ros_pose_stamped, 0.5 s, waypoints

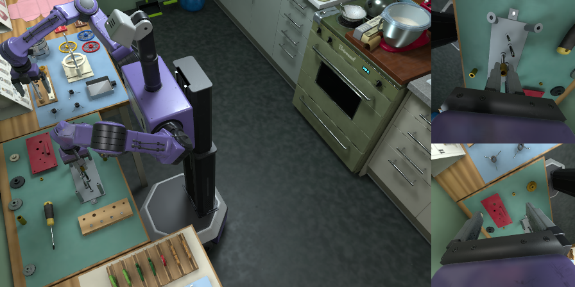R 471 -310 261, 0 0 -100, -97 26 0, 94. L 404 34 112, 0 0 -100, 100 -1 0, 15. Base. Camera 289 988 1309, -28 -54 -79, -90 44 1
right_pose: {position: {x: 0.4705, y: -0.3102, z: 0.2608}, orientation: {x: 0.608, y: -0.794, z: 0.001, w: 0.002}}
right_gripper: {position: 0.0940}
left_pose: {position: {x: 0.4042, y: 0.0337, z: 0.1125}, orientation: {x: -0.709, y: -0.705, z: 0.000, w: 0.003}}
left_gripper: {position: 0.0150}
base: {forward: 0.0000, left: 0.0000, turn_left: 0.000}

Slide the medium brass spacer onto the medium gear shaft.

right_pose: {position: {x: 0.4705, y: -0.3101, z: 0.2609}, orientation: {x: 0.608, y: -0.794, z: 0.001, w: 0.002}}
left_pose: {position: {x: 0.4035, y: 0.0338, z: 0.0894}, orientation: {x: -0.709, y: -0.705, z: 0.000, w: 0.002}}
left_gripper: {position: 0.0004}
base: {forward: 0.0002, left: 0.0000, turn_left: 0.000}
